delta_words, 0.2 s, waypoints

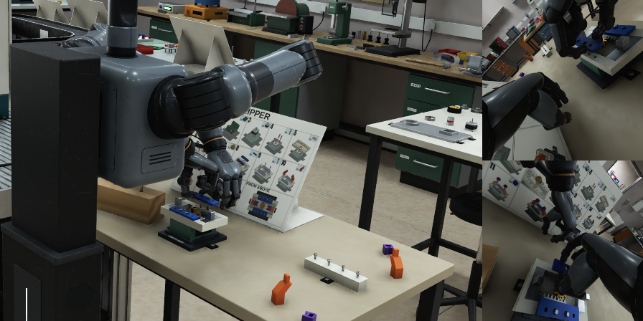R -55 641 1741, 3 100 -2, 82 -2 58, 8, tips 17 29 108, 25 61 109, 6 45 64, -13 42 57. L 1 689 1853, 0 100 0, -66 0 75, 19, tips 17 -29 123, 25 -64 125, 6 -64 125, -13 -41 67. Base. Camera 734, 2 29 96, 100 -8 0

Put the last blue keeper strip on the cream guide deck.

R right 1 down 6 tipaway 0 close 8t503516493i499484491m500500500r500500500 L right 0 open 1t500500500i500499500m500500500r500500500 B500500500
